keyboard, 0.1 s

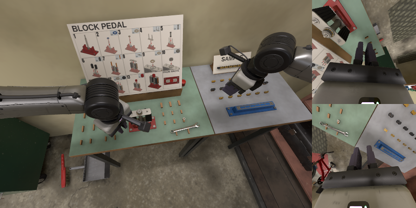R 267 402 296, -13 98 11, 64 0 77, 17. L -122 441 166, 0 100 0, -54 0 -84, 9. Base. Head -8 60. Camera 604, 0 87 50, 100 0 0

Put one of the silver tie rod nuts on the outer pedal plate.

L> d8 r1 w9 q11 x3
